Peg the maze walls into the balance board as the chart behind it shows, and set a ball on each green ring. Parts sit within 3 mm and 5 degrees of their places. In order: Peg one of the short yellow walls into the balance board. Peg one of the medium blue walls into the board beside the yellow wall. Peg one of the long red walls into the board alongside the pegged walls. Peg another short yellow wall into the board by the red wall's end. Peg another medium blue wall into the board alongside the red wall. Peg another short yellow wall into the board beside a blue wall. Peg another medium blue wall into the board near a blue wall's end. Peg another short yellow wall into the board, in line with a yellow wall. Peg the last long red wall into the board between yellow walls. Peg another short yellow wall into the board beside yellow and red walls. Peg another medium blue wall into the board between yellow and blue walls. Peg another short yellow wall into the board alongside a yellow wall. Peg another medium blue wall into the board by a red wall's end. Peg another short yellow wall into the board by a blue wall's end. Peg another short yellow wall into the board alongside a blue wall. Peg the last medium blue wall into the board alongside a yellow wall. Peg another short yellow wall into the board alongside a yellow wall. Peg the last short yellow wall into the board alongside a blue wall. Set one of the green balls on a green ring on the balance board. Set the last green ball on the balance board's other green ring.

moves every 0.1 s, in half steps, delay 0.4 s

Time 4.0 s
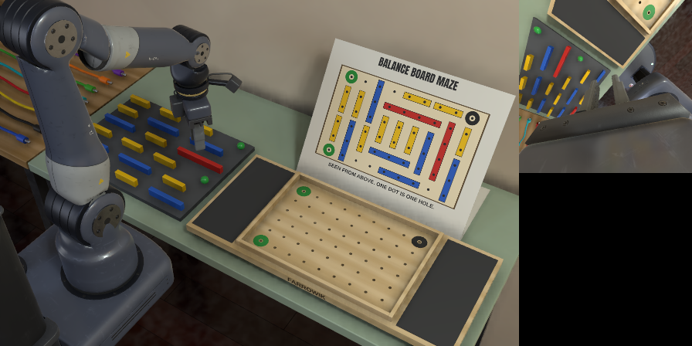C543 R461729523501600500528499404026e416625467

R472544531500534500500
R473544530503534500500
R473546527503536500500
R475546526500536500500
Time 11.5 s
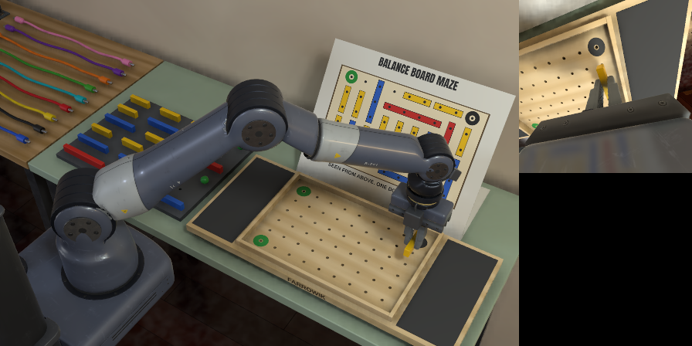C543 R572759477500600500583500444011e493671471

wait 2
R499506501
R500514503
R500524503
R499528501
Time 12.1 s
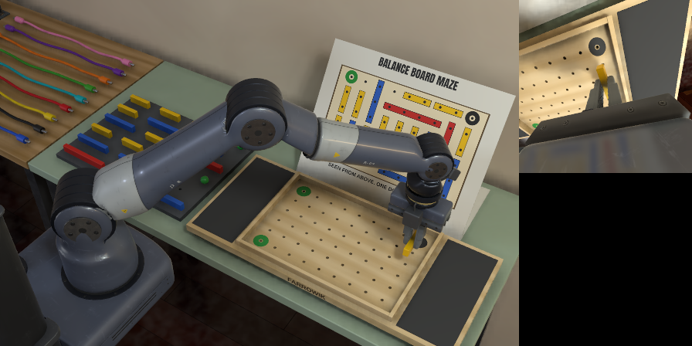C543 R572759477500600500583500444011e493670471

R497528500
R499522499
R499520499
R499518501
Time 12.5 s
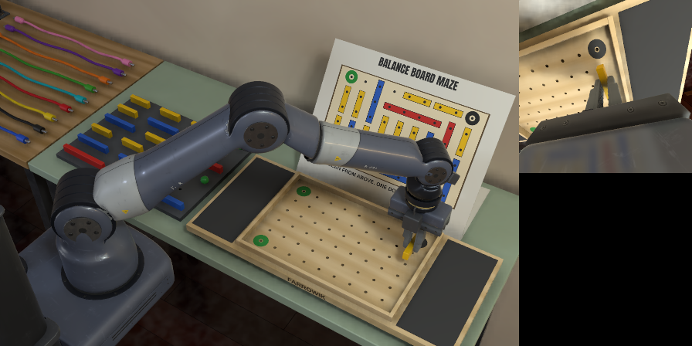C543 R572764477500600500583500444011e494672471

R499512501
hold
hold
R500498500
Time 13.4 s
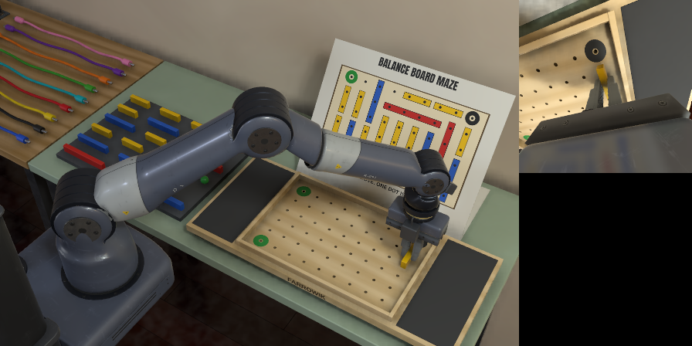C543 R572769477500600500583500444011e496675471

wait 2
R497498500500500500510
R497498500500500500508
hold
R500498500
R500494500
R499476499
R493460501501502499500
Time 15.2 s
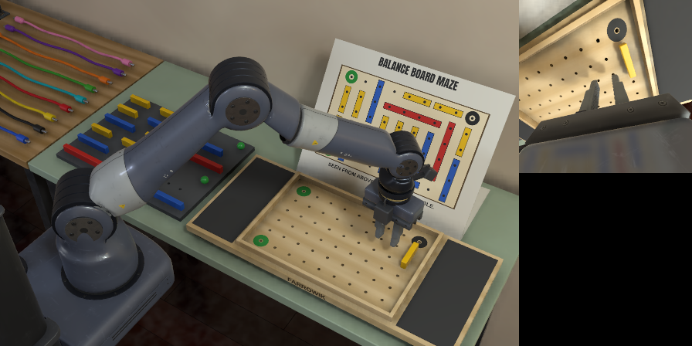C543 R560762482500600500574500433026e486660474

R401498537500532500500
R401498537500530500500
R401498537501532501500
R401498537501532501500
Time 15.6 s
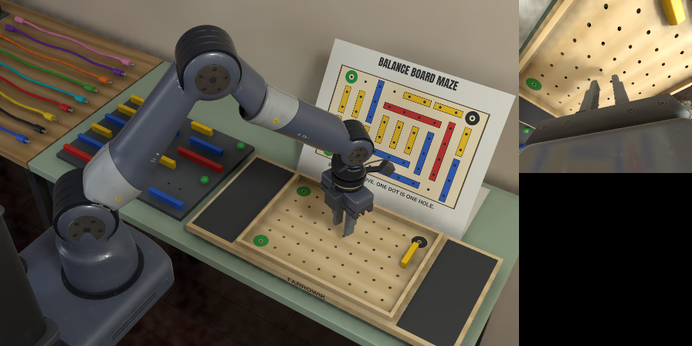C543 R535762492501600500553500415026e473648478

R401498537499532501500
R400500539499532501500
R401500537501532501500
R401498537501532501500
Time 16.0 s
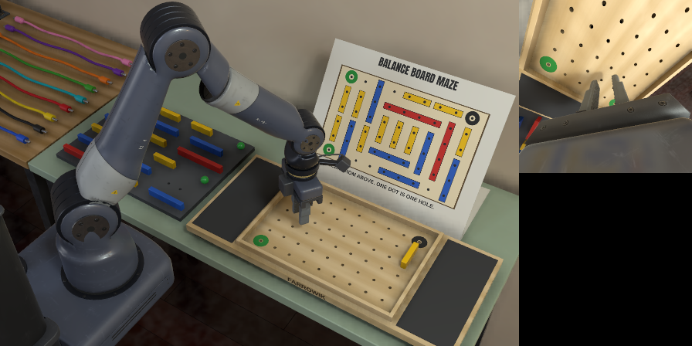C543 R513762500501600500530500405026e461640482

R401498537500532500500
R401500537500532500500
R401500537500532500500
R400498539501532501500
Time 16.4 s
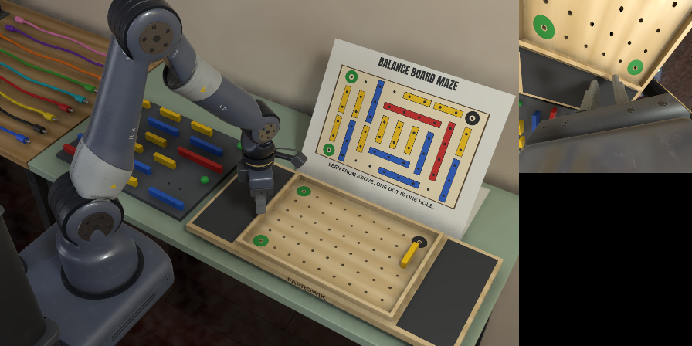C543 R494762508500600499510499400026e449634485

R401500540501532501500
R403504539500532500500
R408510536500532500500
R422518530501532501500
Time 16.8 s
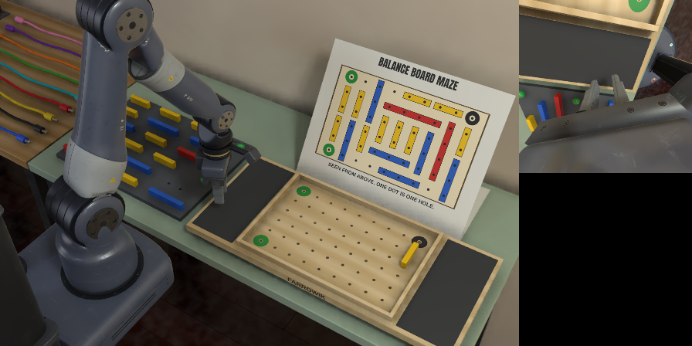C543 R469762517501600499482499402026e438631487

R439526524501532501500
R465528516501526501500
R483526509501518501500
R494516503
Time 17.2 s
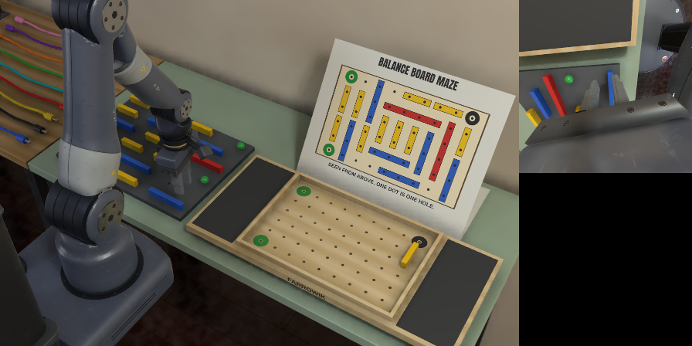C543 R448763525501600499459500409026e429630491

hold
hold
hold
hold
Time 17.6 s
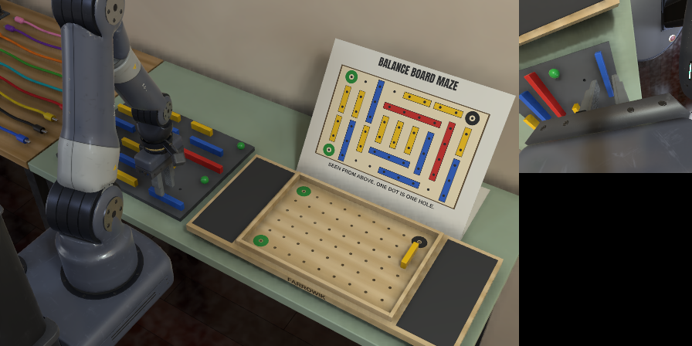C543 R439769529500600500442500418026e427633498

hold
R501500499
hold
R501500499
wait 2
R501516499
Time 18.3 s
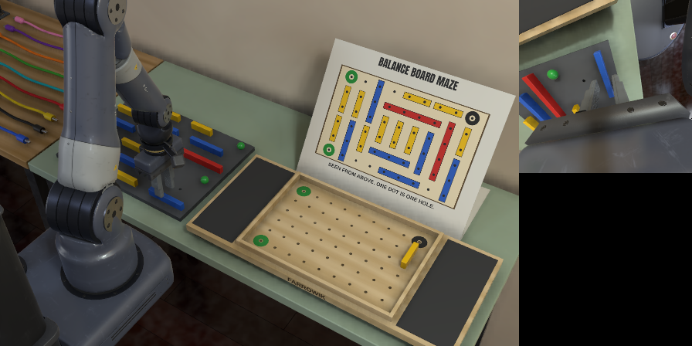C543 R439769529500600500442500419026e427633499

R501532499500498500500
R501532499
R501524499
R501514499
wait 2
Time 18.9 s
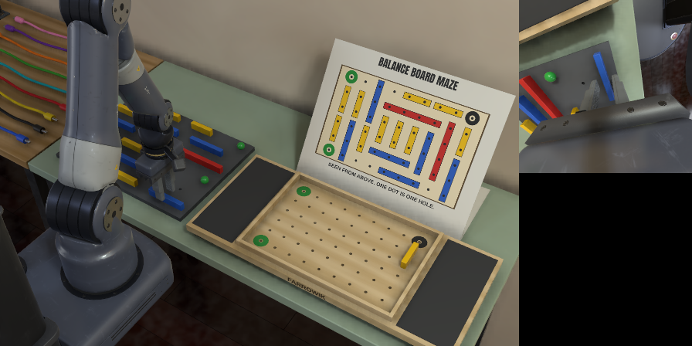C543 R439772529500600500442500419026e429635503

R499498499500500500474
hold
hold
hold
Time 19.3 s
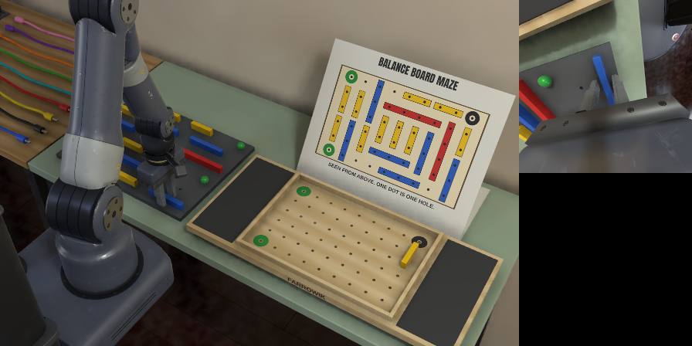C543 R439777529500600500442500418026e431637507

hold
hold
R501496499
R501482499
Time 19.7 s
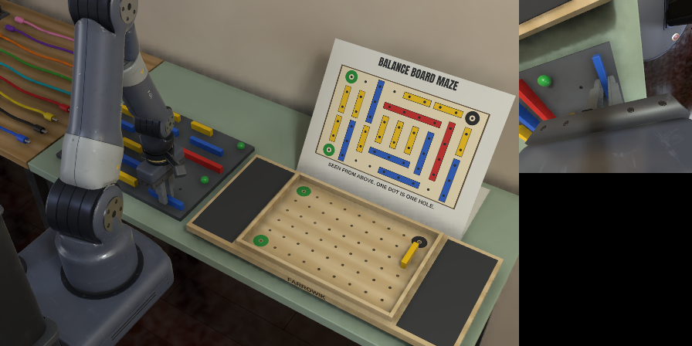C543 R439777529500600500442500418011e431637507

R501464499
R508452494500494500500
R520444489500486500500
R541446476500478500500
R559450463500472500500
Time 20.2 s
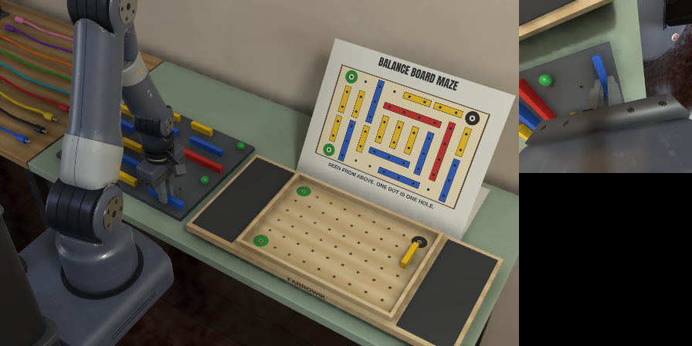C543 R439775529500600500443500418011e430636505

R578468453500468500500
R587486449500468500500
R593496446497468500500
R594500444499468499500
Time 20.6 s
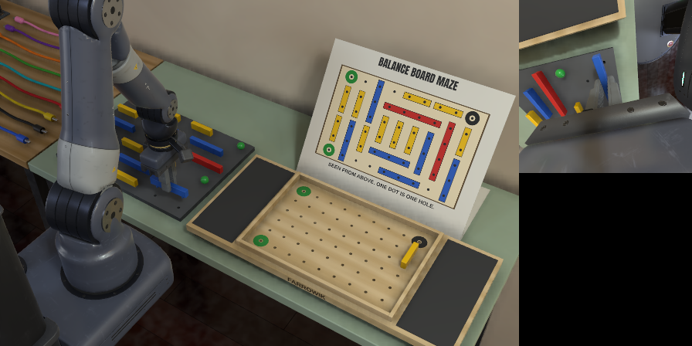C543 R444764527500600500451500413011e427630491

R592502444499468499500
R593500446500468500500
R594500444500466500500
R593502446499468499500
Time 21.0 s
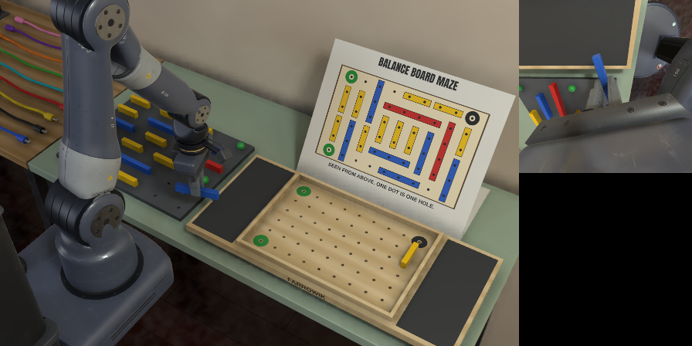C543 R459759517499600501470501405011e432629483

R594502444499468499500
R594502444499468499500
R594502444500468500500
R592502447500468500500
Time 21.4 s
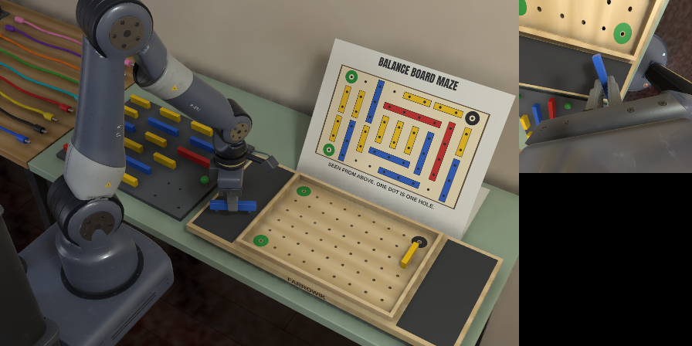C543 R482759504499600501497501400011e441631480

R592502447500468497500
R593500446500468497500
R593500446500468500500
R593500446500468500500
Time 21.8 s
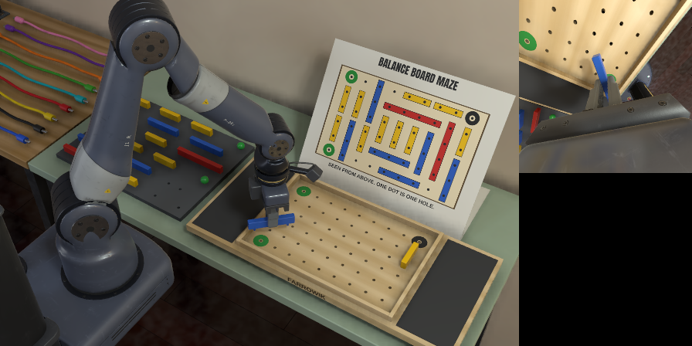C543 R503759492499600500522500402011e453635476

R592500447499468499500
R592500447499468499500
R593500446500468500500
R587500449501468499500
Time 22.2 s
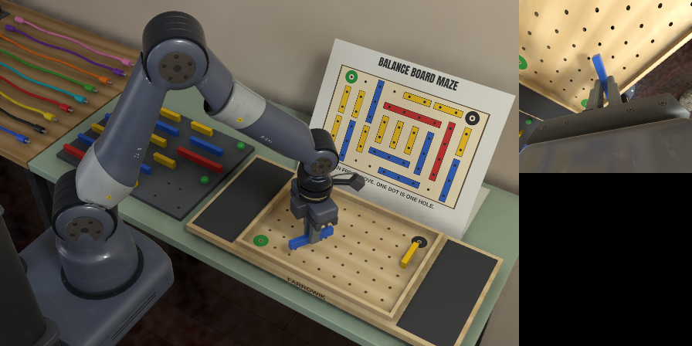C543 R523759480500600500545501410011e465641472

R576502454501468499500
R559506463499470499500
R542510474499476499500
R527510484500482500500
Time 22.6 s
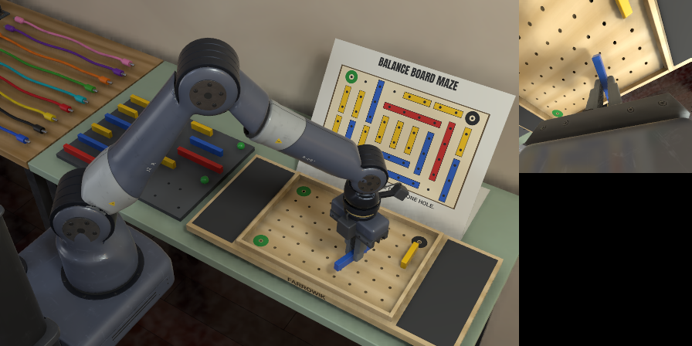C543 R541759469499600500563500422011e477650466

R513506493500490500500
hold
hold
hold
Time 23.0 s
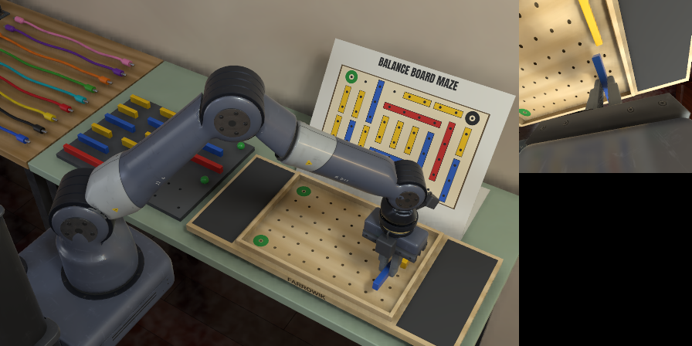C543 R558761459500600500580500440011e485659462

hold
hold
R496498501
hold
hold
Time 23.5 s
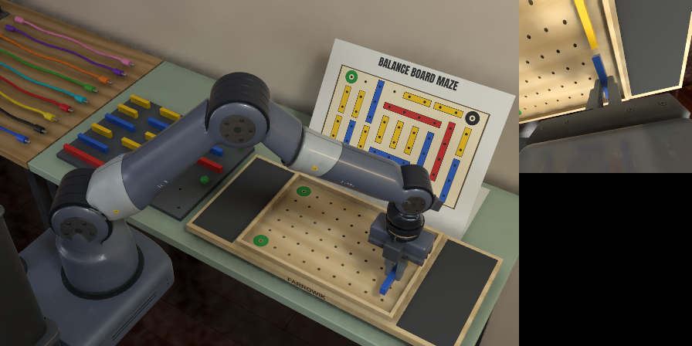C543 R560762458500600500583500444011e487661462

hold
R497512500
R497526500
R497528500
R499524499
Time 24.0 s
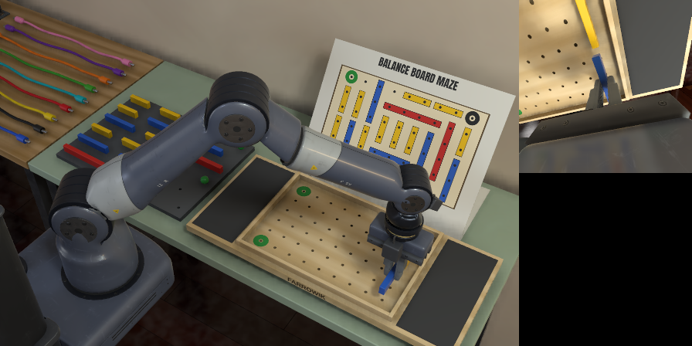C543 R559762459500600500583500444011e487661462

R499522499
R497518500
R499510501
hold
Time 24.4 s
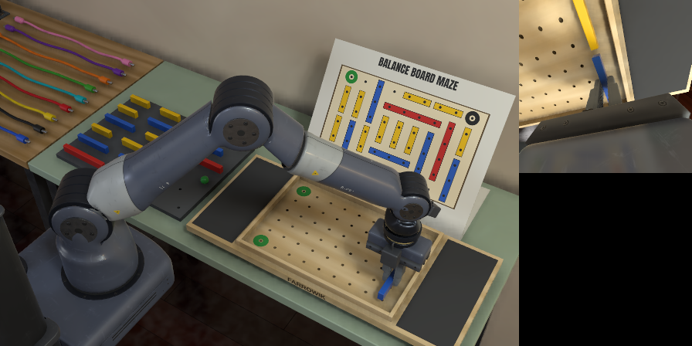C543 R559767459500600500583500444011e488663462

hold
R499498501
hold
hold
hold
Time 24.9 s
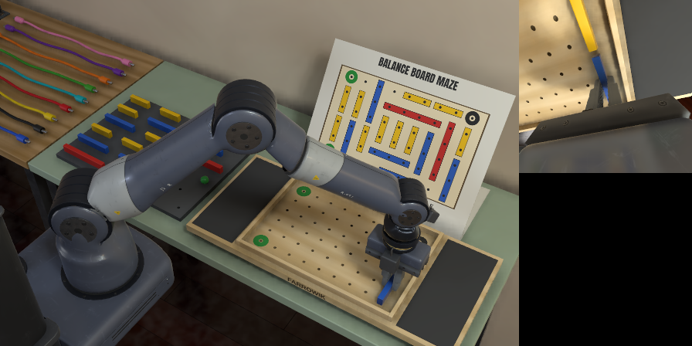C543 R559770458500600500583500444011e489664462

R500500500500500500510
R500500500500500500508
hold
R497498500
R497490500
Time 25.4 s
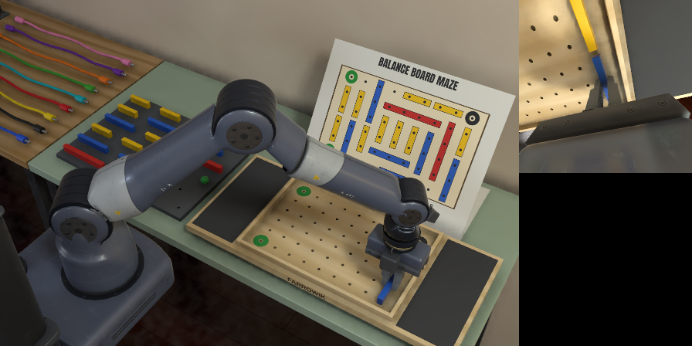C543 R559770458500600500583500444011e489664462

R497470500501500499500
R492458506501502499500
R475464523500508500500
R456478544500516500507
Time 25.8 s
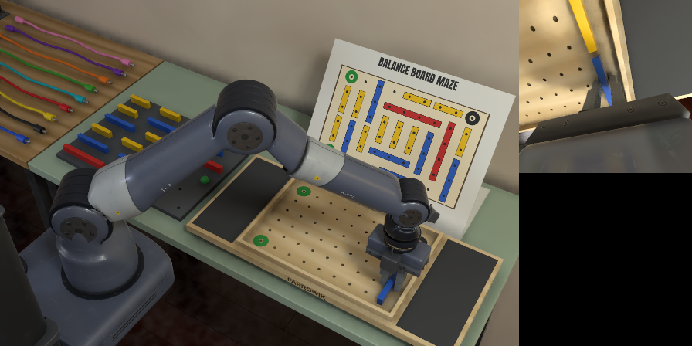C543 R559770459499600500583500444019e489664462

R442488558500526500500
R432494565500530500500
R425498573500532500500
R421498577500532500500
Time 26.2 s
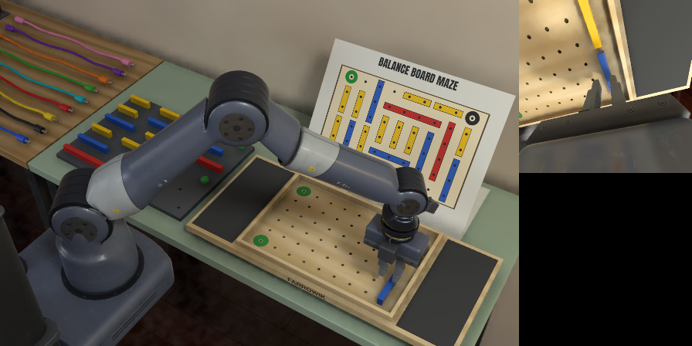C543 R558764460500600500582500442019e486659463

R424498577500530500500
R423498578500532500500
R423500578499532501500
R423500575500532500500
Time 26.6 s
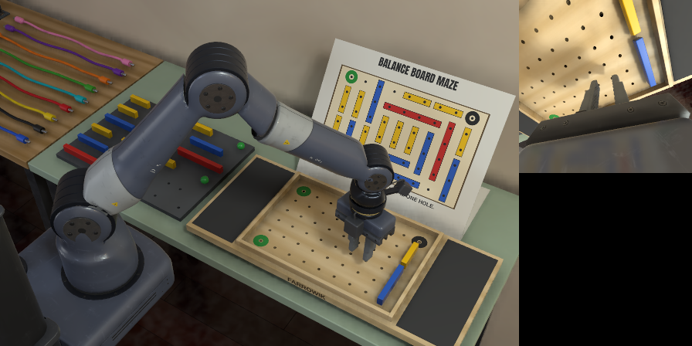C543 R543762475500600500566500425026e477650470

R423498575500532500500
R423498575501532501500
R424500577501532501500
R423500578500532500500
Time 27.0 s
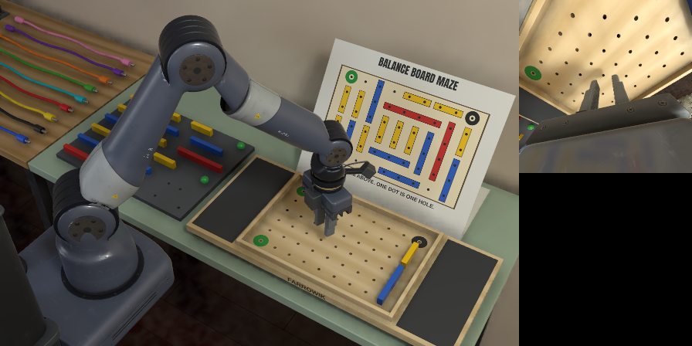C543 R528762490501600500549500413026e468644478

R423498578500532500500
R424498577500532500500
R424498577500534500500
R424500577501534501500
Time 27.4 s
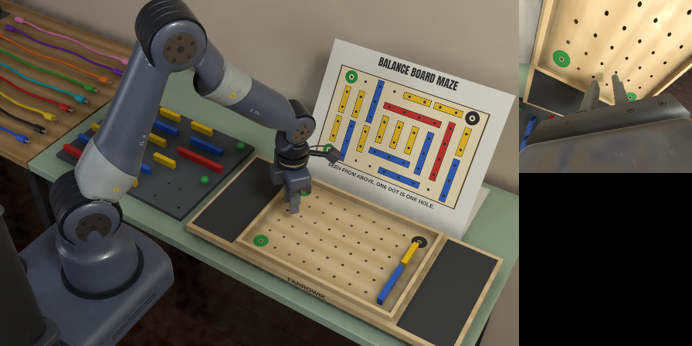C543 R509762509500600500524500403026e459640486

R423500575501532501500
R423500575501532499500
R425498575501532499500
R425500575501532501500
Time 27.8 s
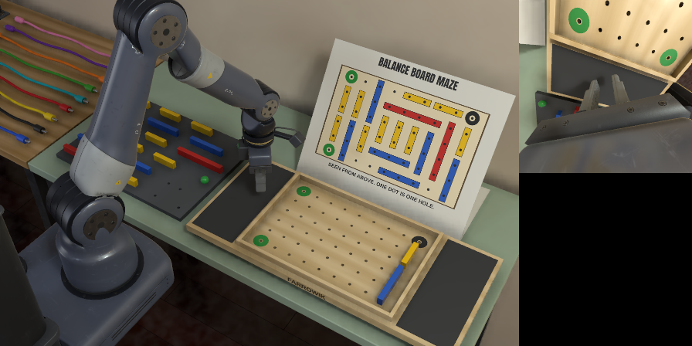C543 R492762527501600499500499400026e450638494

R424504577501532501500
R430512571500532500500
R444520557500532500500
R459526544501530501500
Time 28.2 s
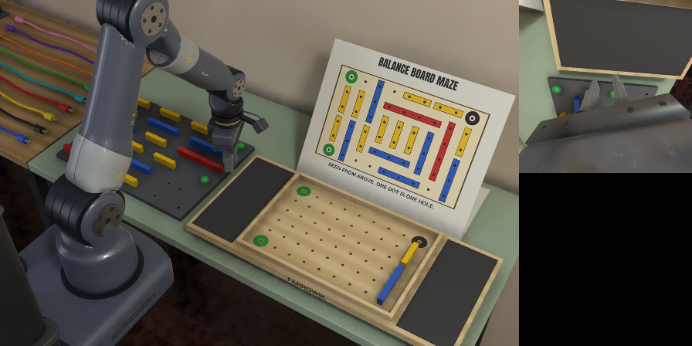C543 R475762544501600500476500403026e443638502

R476526524503524500500
R489522511503516500500
R496512501
R501502499500502500500
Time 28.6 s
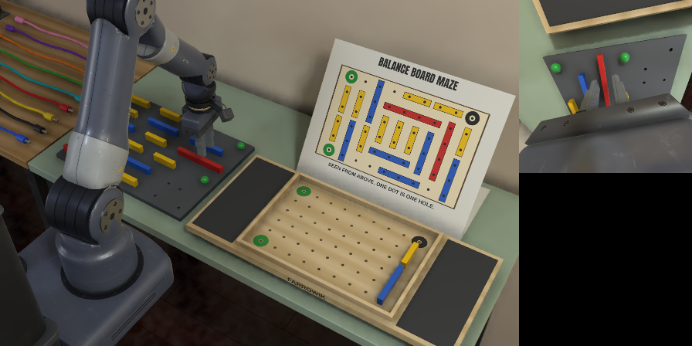C543 R460765559501600499453499412026e437641511

hold
hold
hold
hold
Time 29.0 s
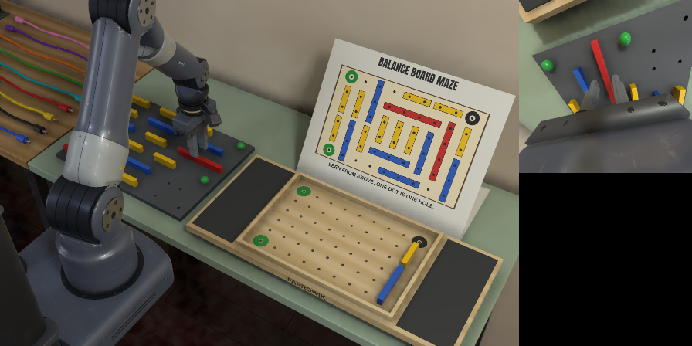C543 R457769563500600500442500418026e436644515

R501498496
hold
hold
R501500499
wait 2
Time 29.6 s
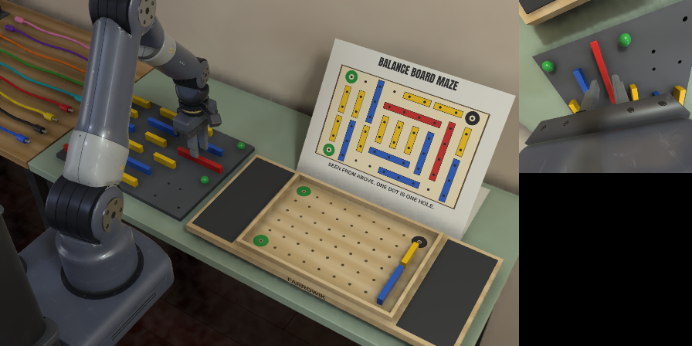C543 R457769563500600500442500419026e436644515

R499510499
R499526499
R499532499500498500500
R500528497
R500518497
hold
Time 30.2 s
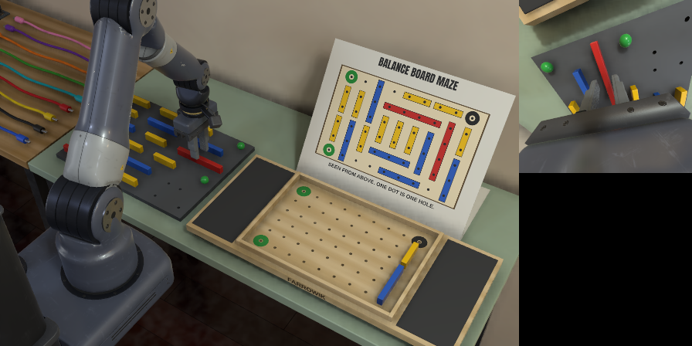C543 R457771563500600500442500419026e437644516

hold
R500498497501500501474
hold
R500498500500500500500
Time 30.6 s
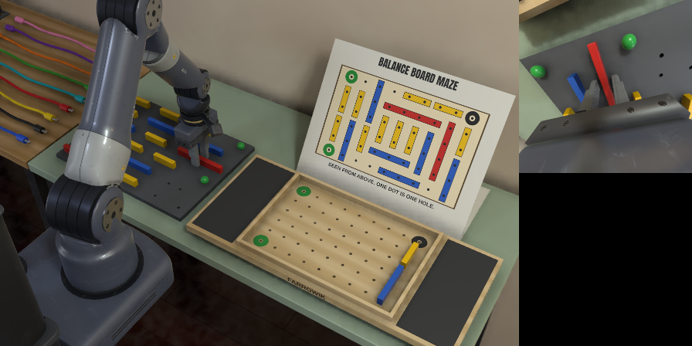C543 R457776563500600500443500418026e438647520

R500498500
hold
hold
R500494497
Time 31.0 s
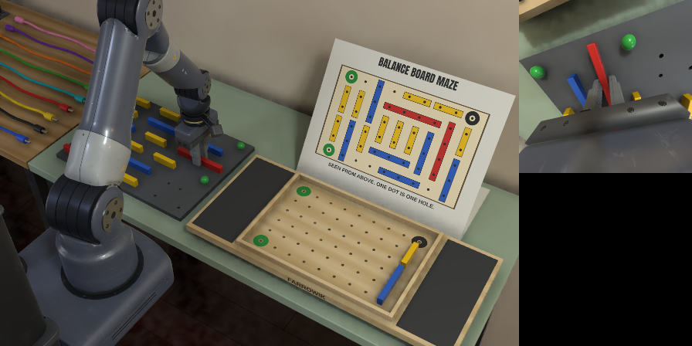C543 R457776562500600500443500418012e438647520

R500478497
R503462497500498500500
R507450493500492500500
R518444484500486500500
R538444467500478500500
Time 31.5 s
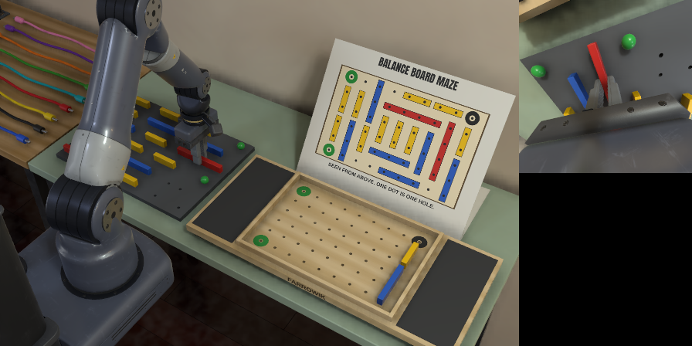C543 R457775562500600500443500418011e438647519

R555454450500470500500
R569472439500468500500
R576486432499468501500
R579494432499468501500
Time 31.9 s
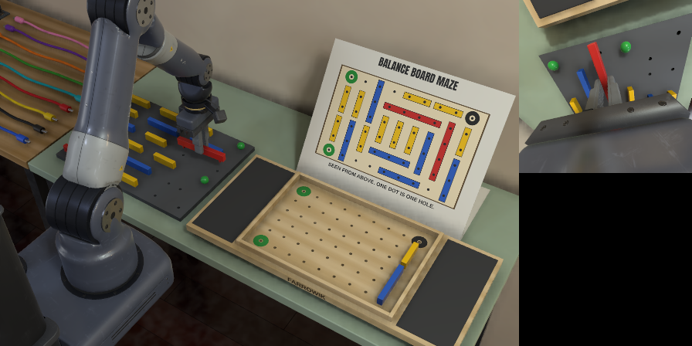C543 R460764560500600500450500414011e436642513

R579500432500468500500
R579500432500468500500
R577500433500468500500
R577500433500468497500
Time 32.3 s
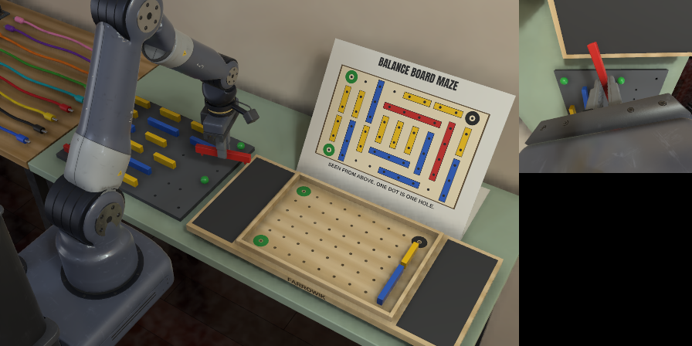C543 R473759549500600500469500405011e441638502

R577500433500468497500
R576498432500468500500
R577498433500468500500
R577500433500468500500
